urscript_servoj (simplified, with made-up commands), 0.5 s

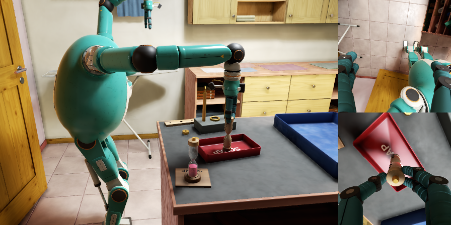R joints 79 84 -65 69 97 -91 -59, 498 -524 999, 0 0 -100, 46 89 0, 24, tips 0 -21 145, 12 20 146, -12 20 146. L joints 17 138 25 96 -36 107 -62, 289 331 1297, 0 0 -100, 0 -100 0, 126, tips 0 75 145, 12 -74 147, -12 -74 147. Torso joints 475. Base. Camera 127 -1403 1355, 15 93 -34, 99 -16 -1
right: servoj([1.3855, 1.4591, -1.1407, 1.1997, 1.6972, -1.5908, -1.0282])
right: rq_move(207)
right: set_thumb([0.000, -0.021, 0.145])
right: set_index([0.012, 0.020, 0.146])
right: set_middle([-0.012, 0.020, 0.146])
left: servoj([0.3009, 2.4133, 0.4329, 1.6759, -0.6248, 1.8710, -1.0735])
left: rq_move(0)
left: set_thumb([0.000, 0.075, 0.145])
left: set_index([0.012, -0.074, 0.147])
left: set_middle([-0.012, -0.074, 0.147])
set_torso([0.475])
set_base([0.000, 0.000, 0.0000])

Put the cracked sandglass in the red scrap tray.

right: servoj([1.4052, 1.4640, -1.1307, 1.1965, 1.6954, -1.6200, -1.0291])
right: rq_move(184)
right: set_thumb([0.000, -0.028, 0.145])
right: set_index([0.012, 0.027, 0.147])
right: set_middle([-0.012, 0.028, 0.146])
left: servoj([0.3036, 2.4118, 0.4324, 1.6766, -0.6254, 1.8724, -1.0726])
